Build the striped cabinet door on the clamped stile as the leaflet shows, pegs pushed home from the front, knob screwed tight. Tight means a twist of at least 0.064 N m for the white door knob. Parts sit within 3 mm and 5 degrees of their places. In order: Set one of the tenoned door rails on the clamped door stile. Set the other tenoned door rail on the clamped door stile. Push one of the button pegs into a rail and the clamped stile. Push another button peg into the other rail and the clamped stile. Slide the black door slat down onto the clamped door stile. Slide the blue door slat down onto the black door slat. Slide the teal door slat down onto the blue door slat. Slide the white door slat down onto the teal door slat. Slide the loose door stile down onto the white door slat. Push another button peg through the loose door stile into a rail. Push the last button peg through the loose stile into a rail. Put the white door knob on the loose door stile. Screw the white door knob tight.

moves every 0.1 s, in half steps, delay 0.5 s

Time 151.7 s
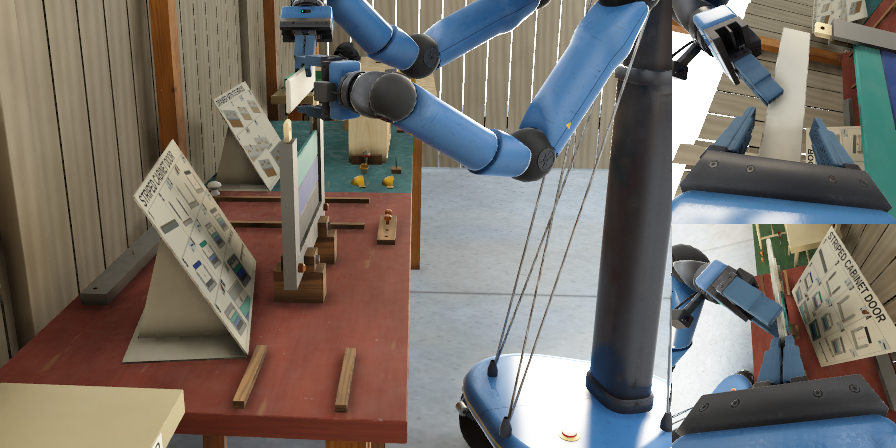C518 R480541605494576436400500509007e540541678 L480545597436500577500600500076e582577589

L554500489
L563498492
L572498493
L580498491
L578500491
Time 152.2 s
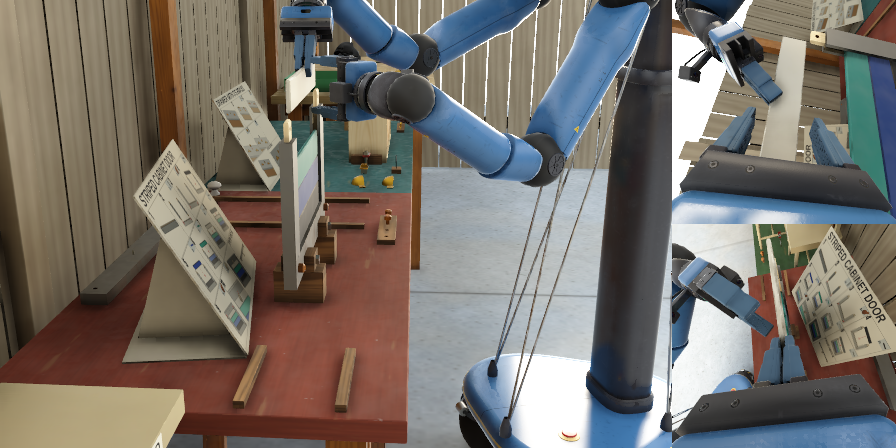C518 R480541605494576436400500509007e540541678 L488545593435500576500600500076e585579588

L564500494
L545498496
L529500498
L516500498
hold
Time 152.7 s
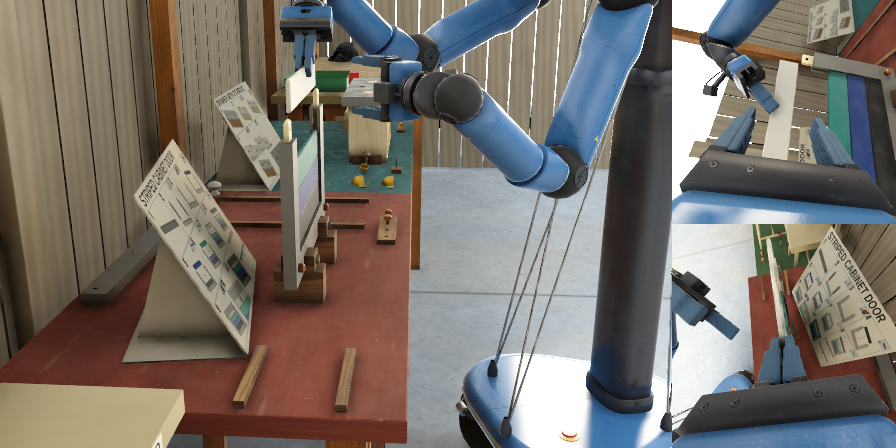C518 R480541605494576436400500509007e540541678 L507545590435500576500600500076e596585589

hold
hold
R502502499502500499500
R502508499
R500516500503500501500
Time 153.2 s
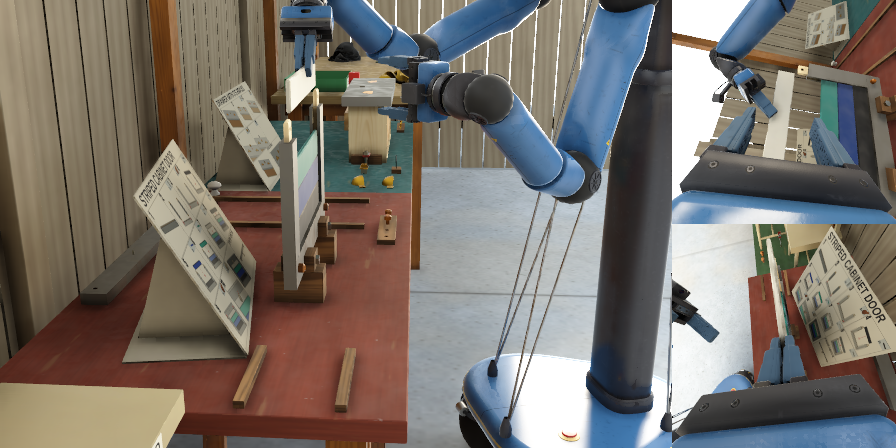C518 R480541605494576436400500509007e540541678 L516545589435500576500600500076e603588591

R500522500503500501500
R502526499502500499500
R500528500502500499500
R500524500
R502520499502500499500
R502516499
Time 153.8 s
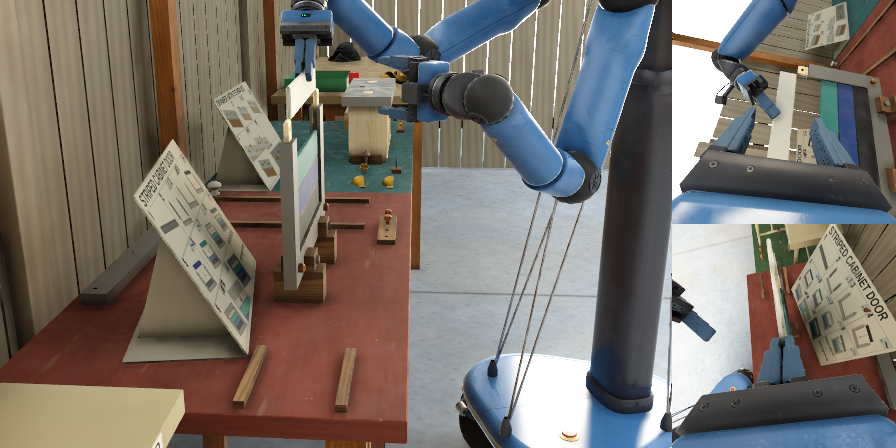C518 R480544605494578437400500509007e540541678 L516545589436500577500600500076e603588591

R499512498
R499510498
R500508500
R501510502498500501500
R501512504496500501500
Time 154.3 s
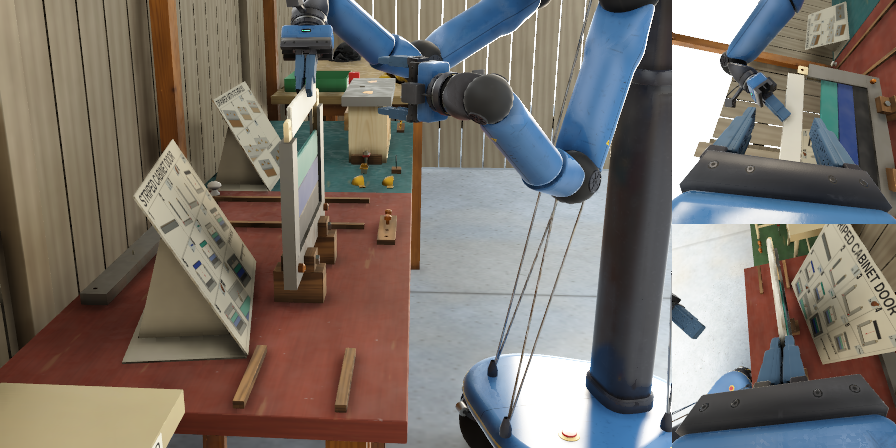C518 R481551604495579438400500509007e542544678 L516545589436500577500600500076e603588591

R501516504496500501500
R501518502496500499500
R501522502496500499500
R503528501
R503526501
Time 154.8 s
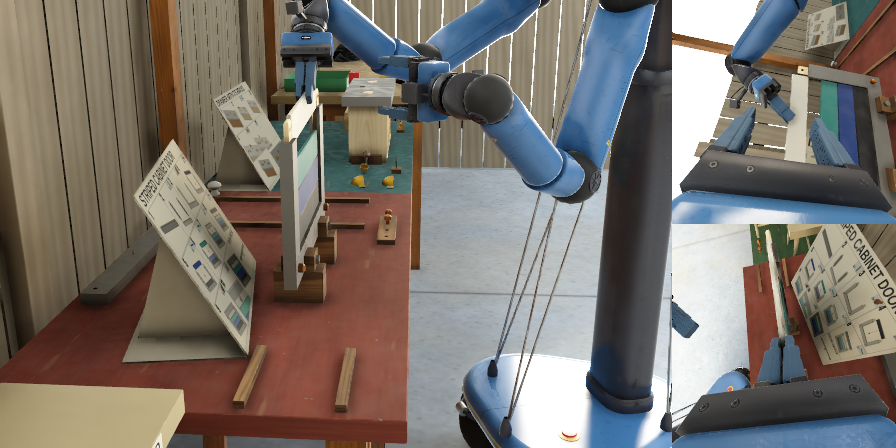C518 R480554604494578438400500509007e542546679 L516545589436500577500600500076e603588591

R502522499
R500516500
R500510500
hold
hold
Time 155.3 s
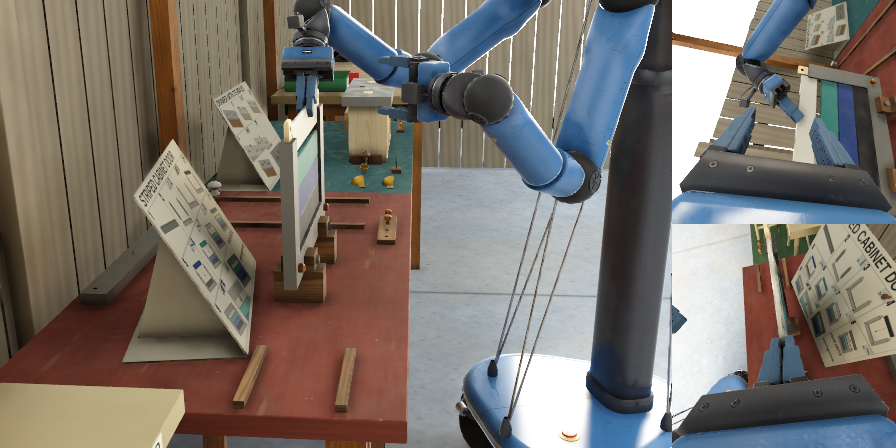C518 R481560605494576436400500509007e544551681 L516545589436500577500600500076e603588591

R500502500500500500527
hold
hold
hold
hold
hold
